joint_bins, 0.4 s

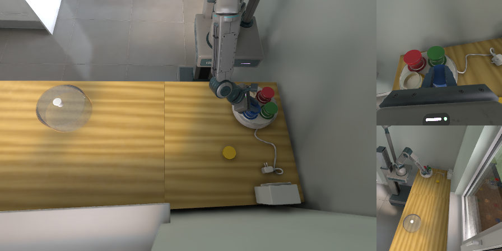R joints 33 31 24 125 59 52 36, 475 94 117, 9 82 -57, 99 -11 0, 26. Torso joints 474. Camera 816 -267 827, -34 8 -94, 4 100 8

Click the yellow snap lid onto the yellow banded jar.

129 104 124 111 124 148 165 152 128
